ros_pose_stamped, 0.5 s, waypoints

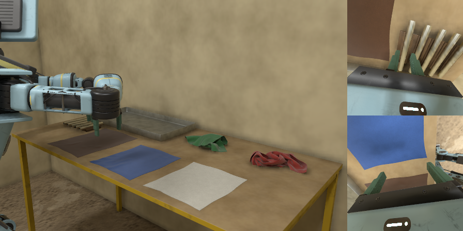R 438 -287 931, 0 0 -100, -100 -1 0, 110. L 637 135 857, 0 0 -100, -2 100 0, 28. Base. Camera -407 -1411 1366, 73 64 -26, 66 -75 1
right_pose: {position: {x: 0.4379, y: -0.2867, z: 0.9306}, orientation: {x: -0.712, y: 0.702, z: -0.001, w: 0.002}}
right_gripper: {position: 0.1100}
left_pose: {position: {x: 0.6374, y: 0.1354, z: 0.8568}, orientation: {x: 0.011, y: -1.000, z: 0.002, w: 0.002}}
left_gripper: {position: 0.0282}
base: {forward: 0.0000, left: 0.0000, turn_left: 0.000}

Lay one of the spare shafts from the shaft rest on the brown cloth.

right_pose: {position: {x: 0.4378, y: -0.2864, z: 0.9307}, orientation: {x: -0.712, y: 0.702, z: -0.001, w: 0.002}}
left_pose: {position: {x: 0.6378, y: 0.1350, z: 0.8260}, orientation: {x: 0.011, y: -1.000, z: 0.002, w: 0.002}}
base: {forward: 0.0001, left: -0.0002, turn_left: 0.000}
